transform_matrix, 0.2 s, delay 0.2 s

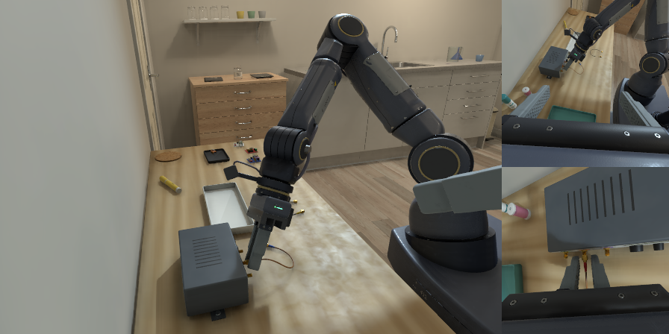R 472 -191 45, 43 34 -83, -4 -92 -39, 17. L 376 111 332, 2 -83 -56, -99 -8 8, 110. Camera 606 258 431, -27 -88 -39, -95 30 -3
right matrix: 0.900 -0.041 0.433 0.472 -0.205 -0.918 0.340 -0.191 0.384 -0.395 -0.835 0.045; gripper: 0.017
left matrix: 0.112 -0.993 0.020 0.376 -0.553 -0.080 -0.829 0.111 0.826 0.082 -0.558 0.332; gripper: 0.110

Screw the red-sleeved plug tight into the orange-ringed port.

right matrix: 0.913 -0.043 0.406 0.473 0.028 -0.985 -0.168 -0.190 0.408 0.165 -0.898 0.047
left matrix: 0.112 -0.994 0.021 0.376 -0.553 -0.079 -0.830 0.112 0.826 0.081 -0.558 0.332
